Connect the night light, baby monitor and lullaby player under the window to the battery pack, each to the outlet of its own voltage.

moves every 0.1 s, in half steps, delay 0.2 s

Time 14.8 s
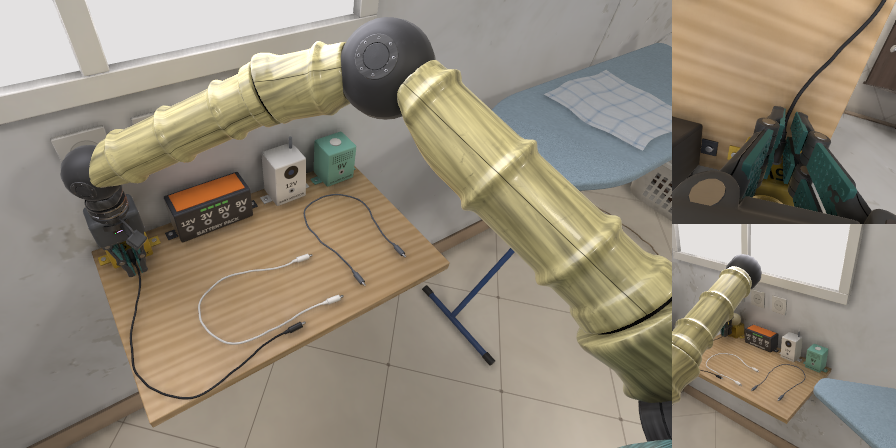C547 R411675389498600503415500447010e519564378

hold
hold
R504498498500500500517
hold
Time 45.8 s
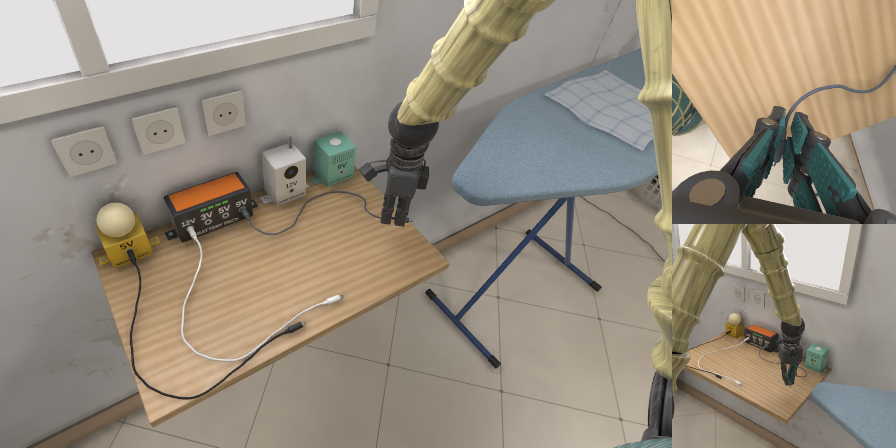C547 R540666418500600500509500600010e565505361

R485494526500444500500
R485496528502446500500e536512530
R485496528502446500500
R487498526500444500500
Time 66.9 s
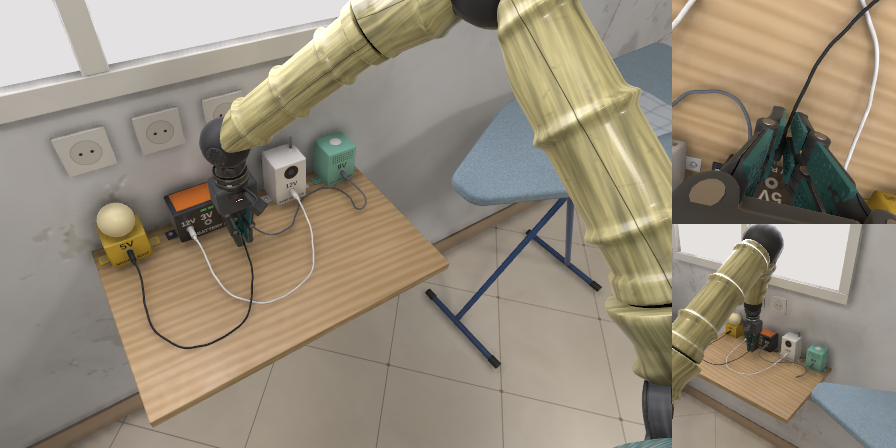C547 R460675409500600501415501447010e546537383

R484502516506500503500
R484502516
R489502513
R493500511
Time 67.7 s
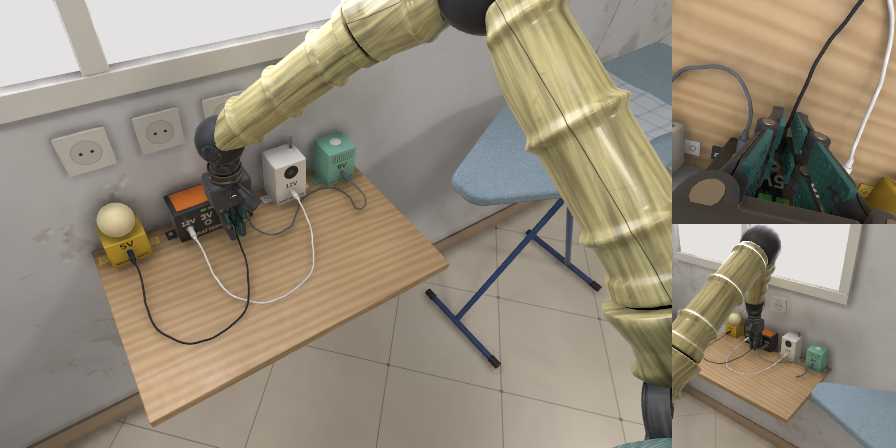C547 R455675414498600505415501447010e543539383

R492498515
R490498517502500502500e503510508
Re505506508
hold
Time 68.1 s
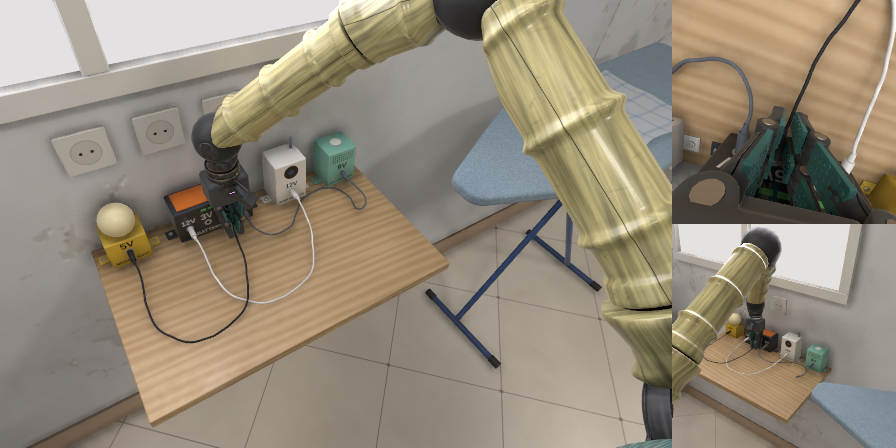C547 R454675415499600504415501447010e542540383

hold
hold
R500498502
R504498496
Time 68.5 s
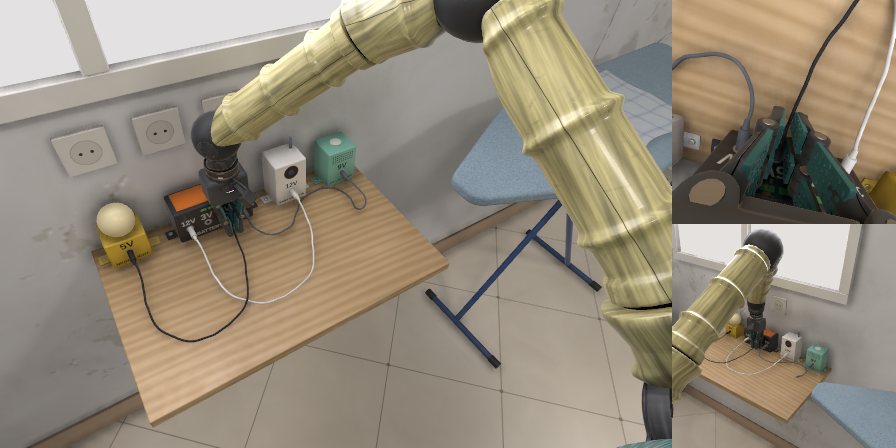C547 R454675416498600504415501447010e543541385

R503498494
hold
R504498496
hold
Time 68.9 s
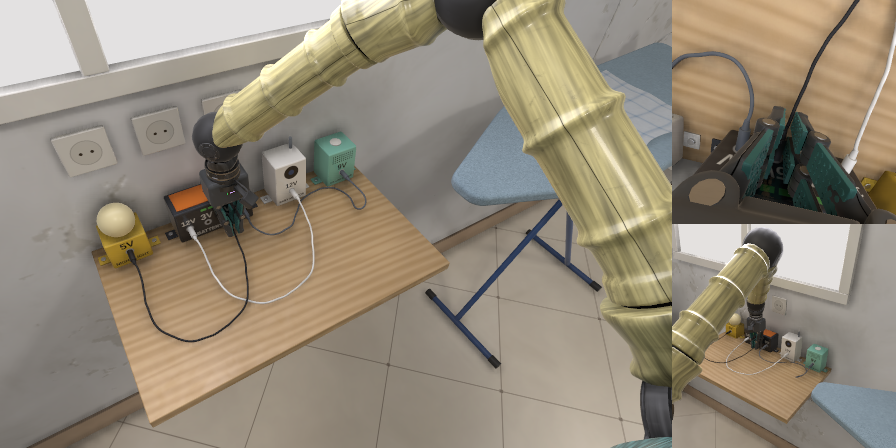C547 R454675416497600505415500447010e543540384

R504498496500500500518
hold
hold
hold
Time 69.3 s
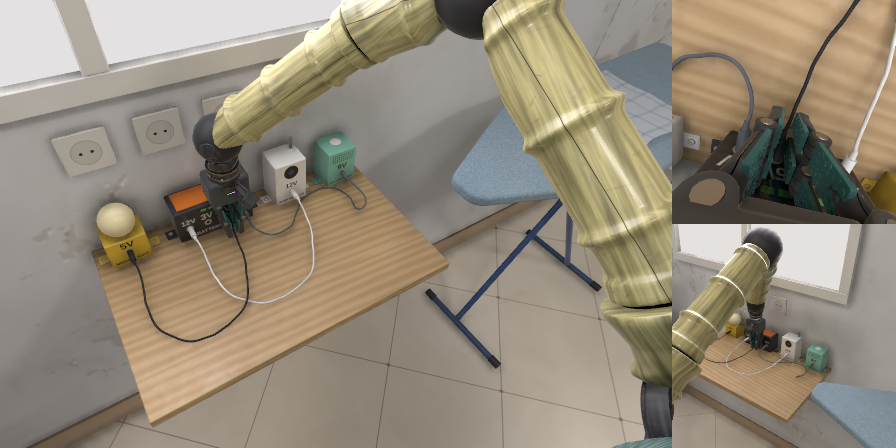C547 R454676416497600505415500447012e543540384

R500496498
R504474496
R507448491
R514424480506498497500
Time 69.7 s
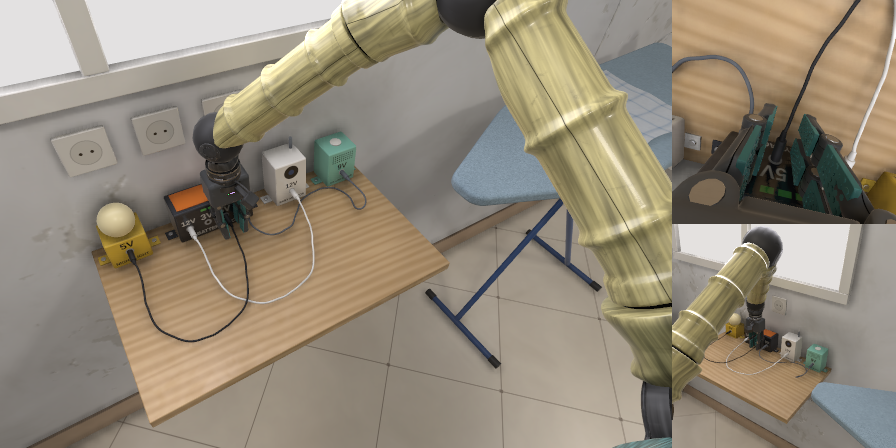C547 R454675415497600505415500447028e543540384

R521416470514496496500
R535414468523492493500e511408420
R547414473533490490500e507404401
R556418482535490490500e506406387
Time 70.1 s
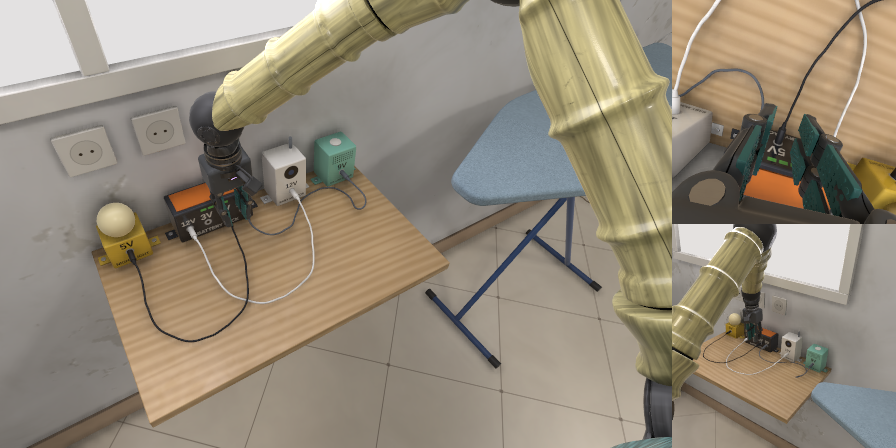C547 R457661412498600510416504446028e547528376

R561418487535488490500e505412377
R561418489535488488500e504422373
R563420491537490488500e504430369
R563420491537490490500
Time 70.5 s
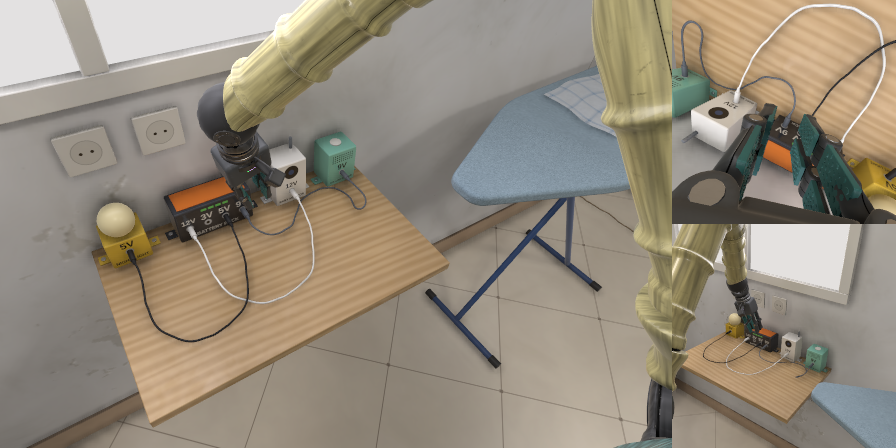C547 R470641407502593537422525442028e550507353

R561422491535488490500
R557428492533490490500
R550438495529492491500e495474386
R540452496523494491500
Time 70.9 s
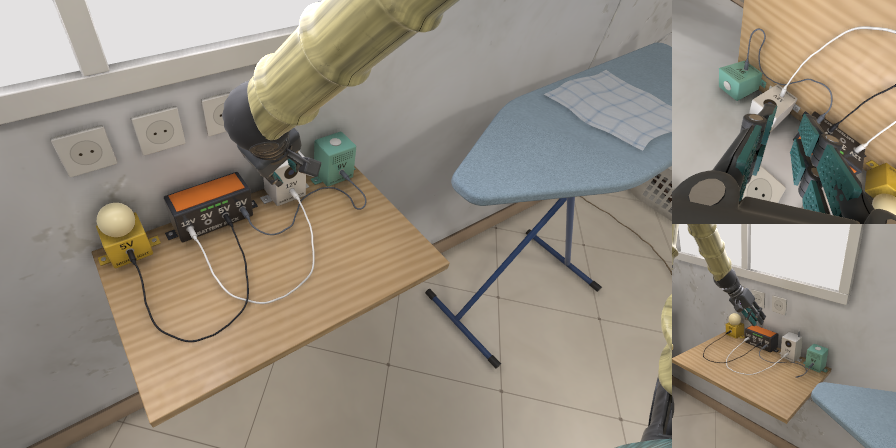C547 R484624405504580560429545445028e551494324

R530464499517496494500
R518480498510498497500
R504492500
R500500502
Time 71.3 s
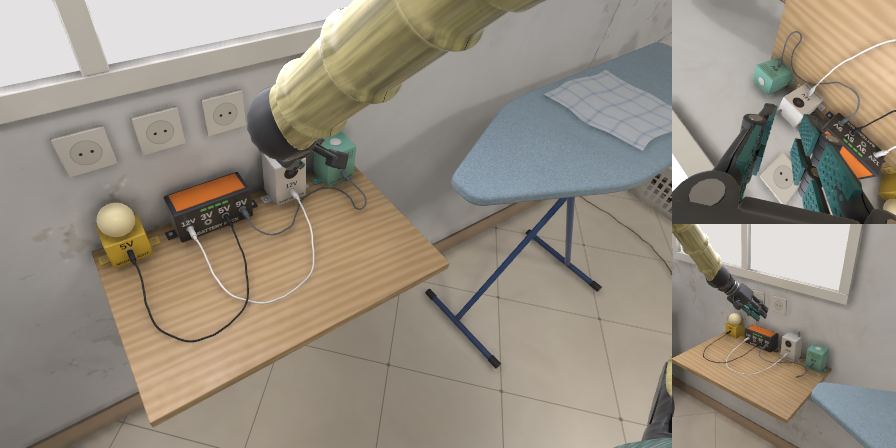C547 R492614405504569572434556450028e550490304

hold
hold
hold
hold
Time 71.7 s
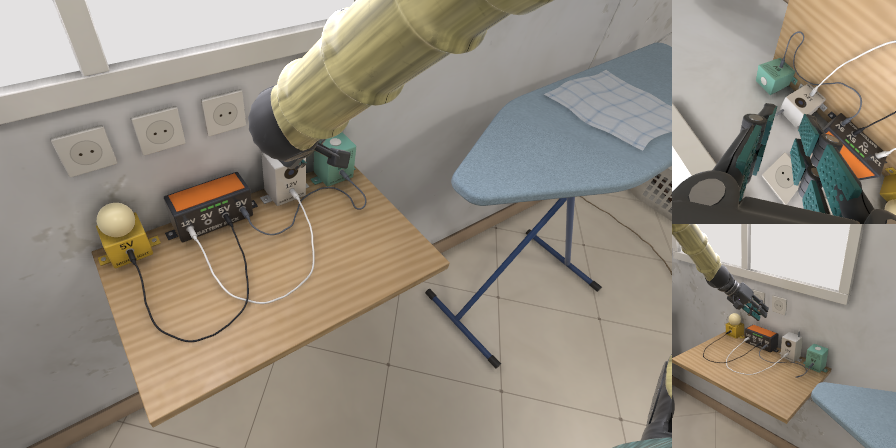C547 R492614405504569572434556450028e550490302

hold
hold
hold
hold
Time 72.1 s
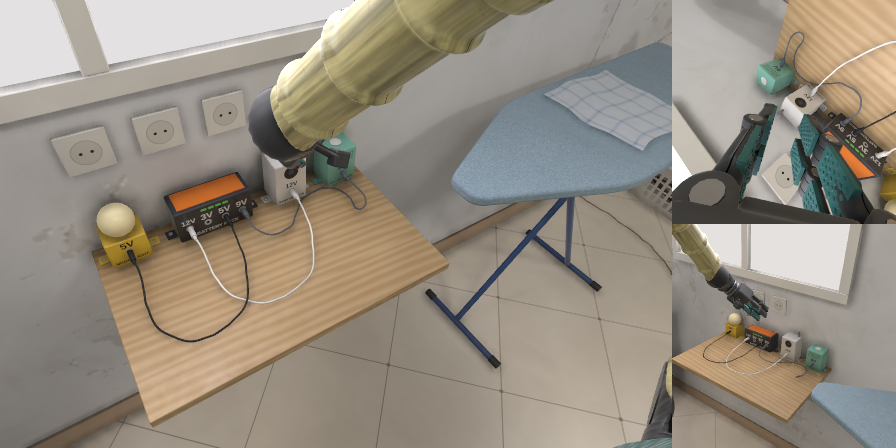C547 R492614405504569572434556450028e550490302

hold
hold
hold
hold
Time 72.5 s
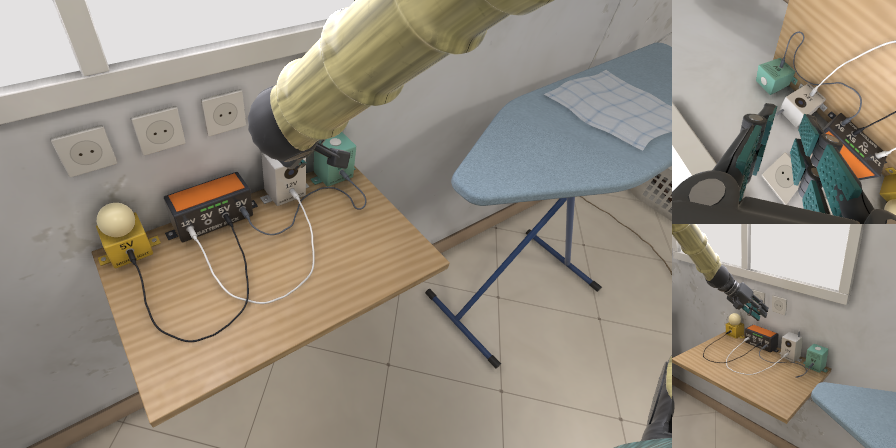C547 R492614405504569572434556450028e550490302

hold
hold
hold
hold
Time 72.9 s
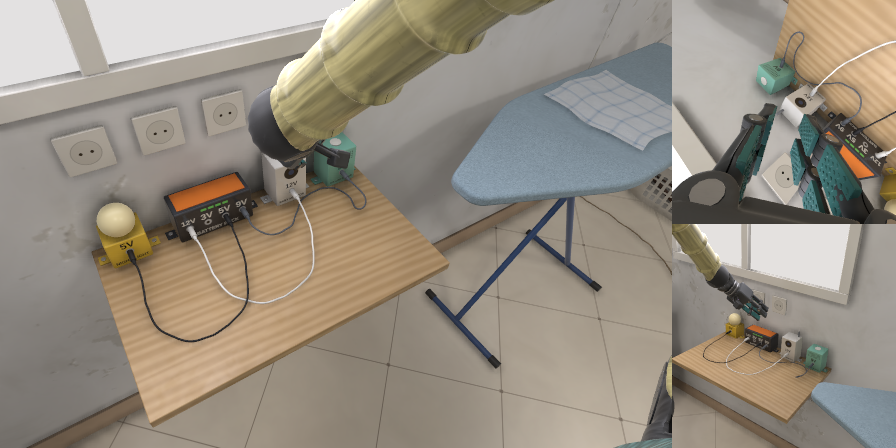C547 R492614405504569572434556450028e550490302

done
